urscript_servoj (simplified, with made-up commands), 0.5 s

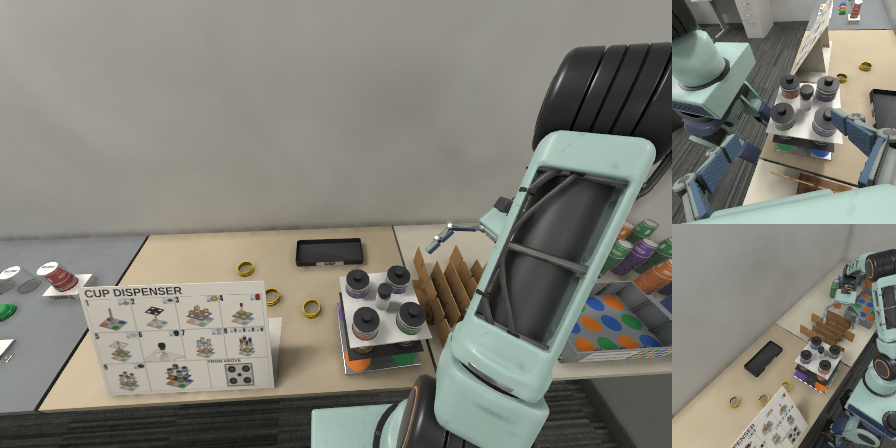R joints 29 33 -18 102 25 96 5, 315 -140 299, -28 71 -64, 90 43 8, 138. Torso joints 413. Base. Camera 2 130 773, 72 -4 -69, -6 -100 0
servoj([0.5143, 0.5774, -0.3083, 1.7723, 0.4314, 1.6787, 0.0930])
rq_move(0)
set_torso([0.413])
set_base([0.000, 0.000, 0.0000])

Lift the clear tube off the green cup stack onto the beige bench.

servoj([0.7392, 0.7043, -0.3005, 1.8208, 0.5410, 1.7473, 0.1372])
